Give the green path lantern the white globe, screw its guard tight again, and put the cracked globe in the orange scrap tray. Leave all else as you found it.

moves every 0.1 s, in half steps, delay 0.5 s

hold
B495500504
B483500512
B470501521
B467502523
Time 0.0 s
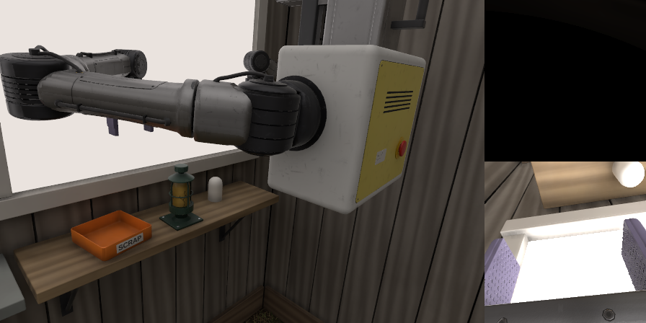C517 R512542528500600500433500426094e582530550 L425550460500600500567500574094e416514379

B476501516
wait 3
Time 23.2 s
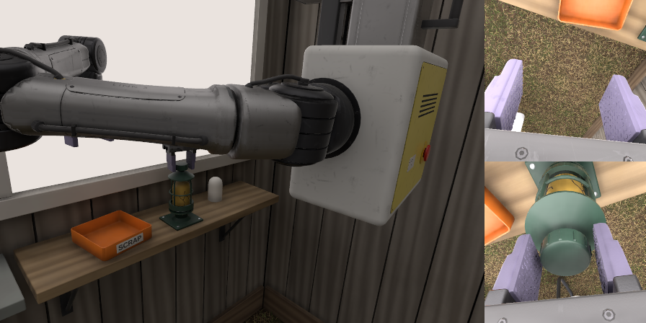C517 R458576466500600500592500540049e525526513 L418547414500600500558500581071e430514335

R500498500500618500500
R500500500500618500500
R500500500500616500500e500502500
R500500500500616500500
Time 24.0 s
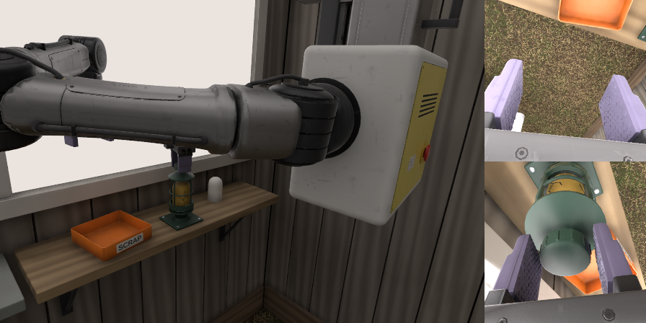C517 R458577466500600501521501402049e525527513 L418547414500600500558500581071e430515335

R500500500500618500500e500500500
R500504500500618500500
R500500500500616500500
R500498500500616500500
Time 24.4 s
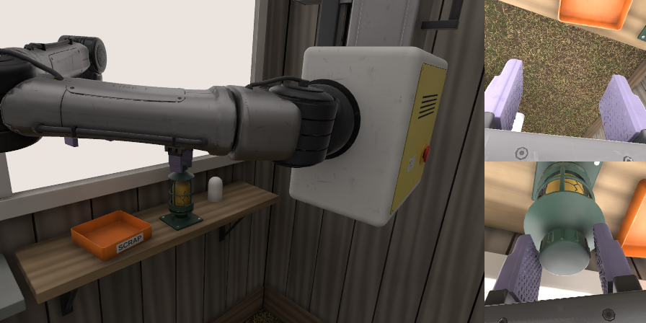C517 R459577466500600500451500413049e525529513 L418546414500600500558500581071e430514335

R500500500500612500500e502508500
R500500500500604500500
R500500500500576500500
R500500500500538500500
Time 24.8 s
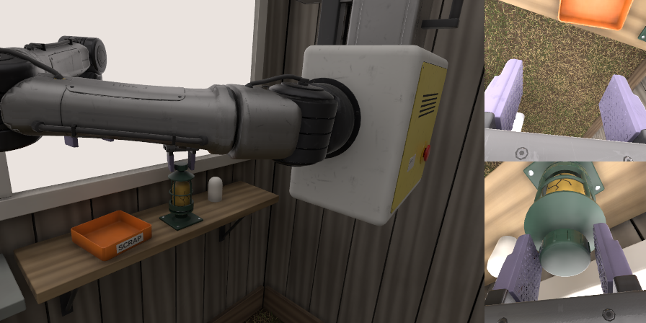C517 R459577466500600500402500478049e525530513 L418546414500600500558500581071e430514335

hold
R500500500
R500500500500498500460
R500500500500498500460
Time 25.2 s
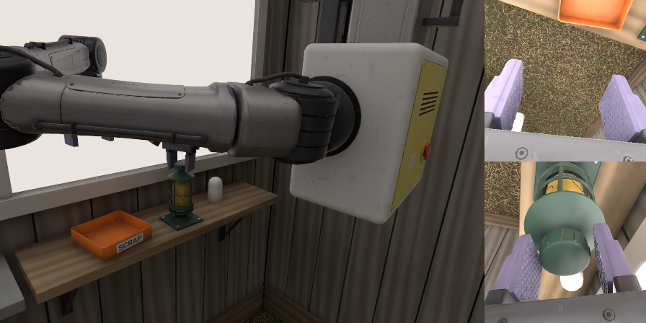C517 R458577466500600500412500547049e525532513 L418546414500600500558500581071e430514335

R500500500500500500460
R500500500500500500460
R500500500500500500490
R500500500500500500490
R500500500500500500490
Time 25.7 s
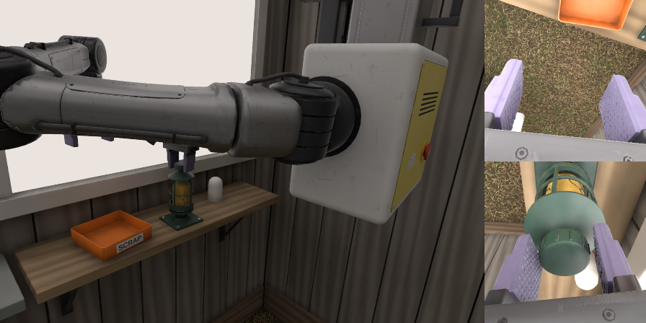C517 R458577466500600500414500551044e525532513 L418546414500600500558500581071e430514335

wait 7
R500502500
hold
hold
R500502500500464500500e500492502
R500502500500424500500
R500502500500398500500
R500502500500388500500
R500502500500384500500e500488502
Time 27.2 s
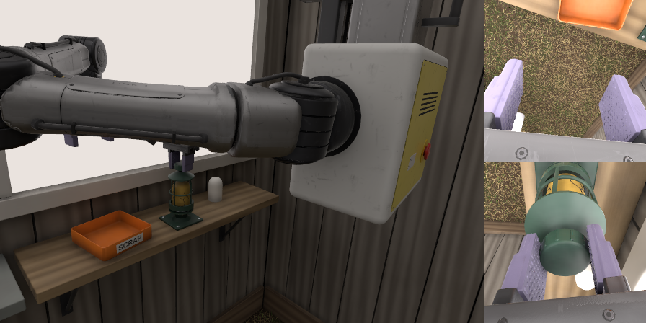C517 R459577466500600500414500551039e525532513 L418546414500600500558500581071e430514335

R500502500500384500500
R500502500500384500500
R500502500500382500500
R500502500500382500500e500494500
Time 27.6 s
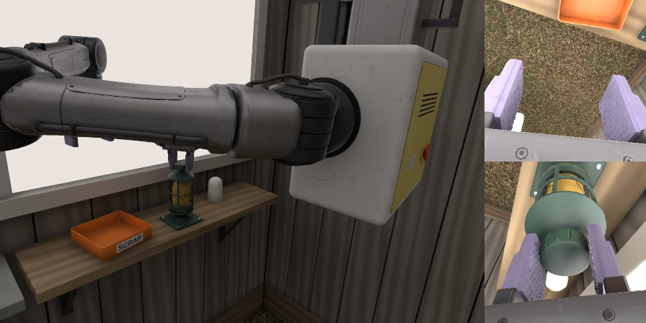C517 R459576466500600500400500499039e525531513 L418546414500600500558500581071e430514335

R500502500500382500500
R500502500500384500500
R500502500500384500500e502496502
R500502500500384500500
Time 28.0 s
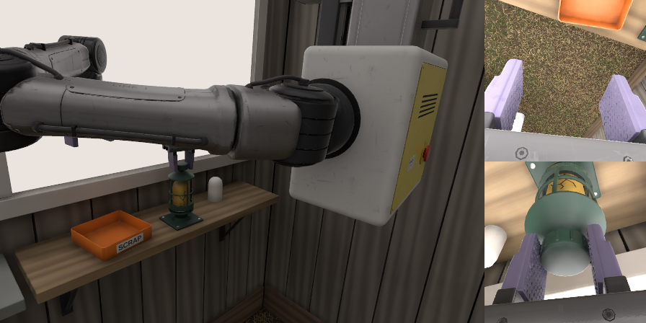C517 R459576466500600500441500419039e525529513 L418546414500600500558500581071e430514335

R500502500500382500500
R500502500500382500500e500492502
R500502500500382500500
R500502500500384500500
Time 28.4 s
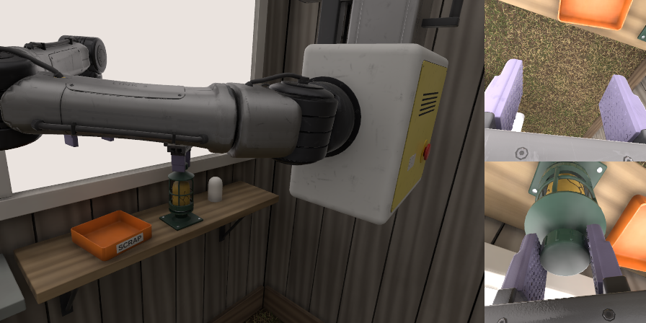C517 R459576466500600500520500402039e525528513 L418546414500600500558500581071e430514335

R500502500500384500500
R500500500500384500500e500494500
R500498500500382500500
R498498500500382500500
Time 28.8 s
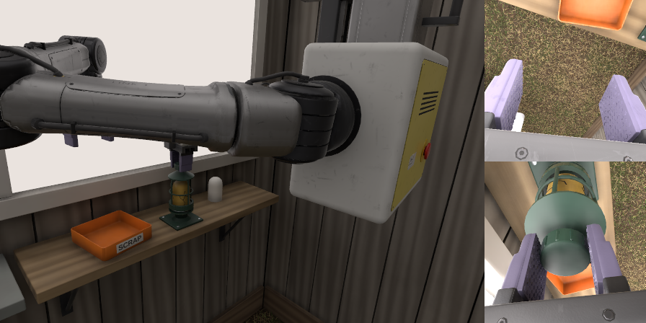C517 R459576466500600500581500441039e525526513 L418547414500600500558500581071e430515335

R500496500500384500500
R500494500500394500500e500492500
R498494500500408500500
R498496500500442500500
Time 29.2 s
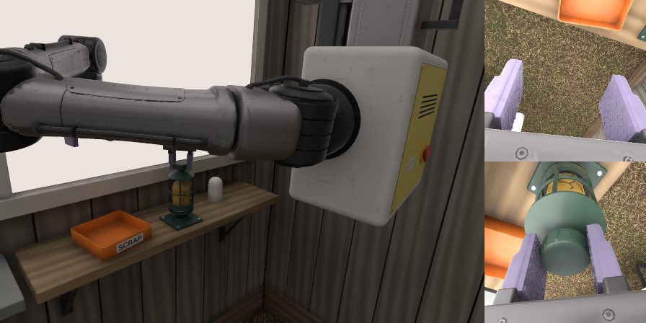C517 R459576466500600500595500530039e525525513 L418546414500600500558500581071e430514335

hold
hold
hold
R500482500
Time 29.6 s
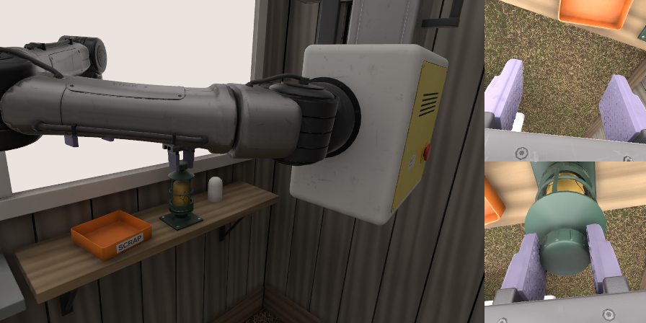C517 R459575466500600500555500583039e525524513 L418546414500600500558500581071e430514335

R500462500
R500436502
R500418502 L500500502
R502408500e502444500 L509508513
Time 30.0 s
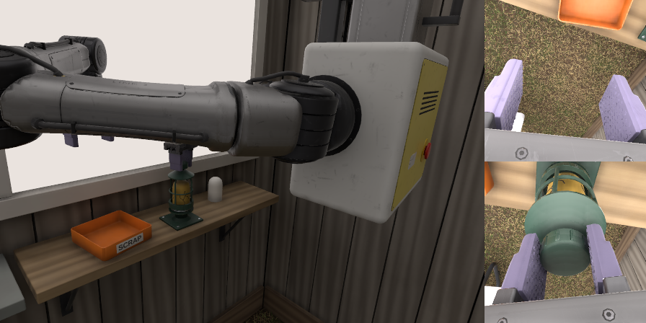C517 R458575466500600500540500592039e525525513 L418546414500600500558500581071e430514335

R510414497e506444501 L521518528
R539434492 L539532548
R569456484 L554540567
R590480478 L563548576
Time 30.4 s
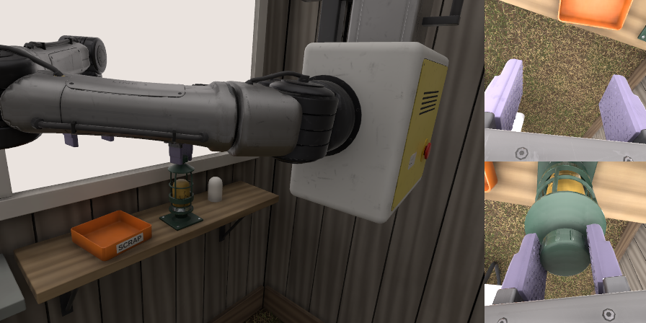C517 R459566466500600500540500592039e525519514 L418546414500600500558500581071e430514335

R602494477 L563550578e490516578
R606500476 L563550578e493516579
R608500474 L561548578e497516583
R608502474 L563550578e501518582
